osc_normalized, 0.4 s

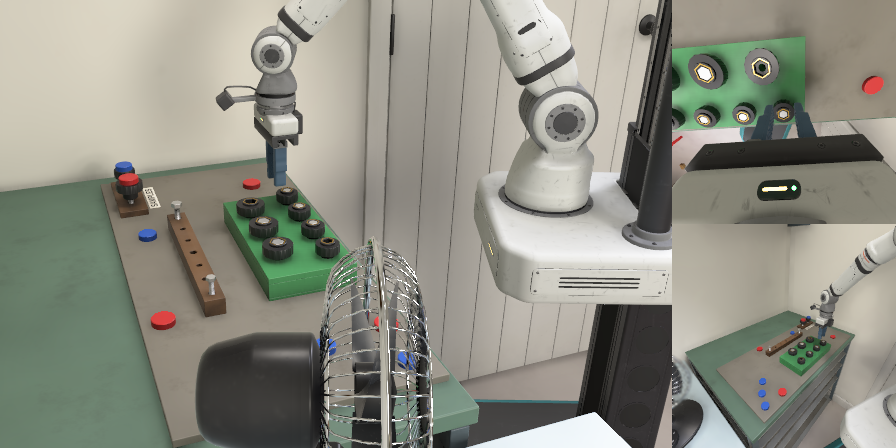R 541 -5 108, 1 1 -100, 38 -93 0, 29. Camera 423 1285 658, 1 -89 -45, -100 -1 1

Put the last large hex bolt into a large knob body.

[0.540, 0.121, 0.019, 0.000, -0.003, -0.015, 0.48]
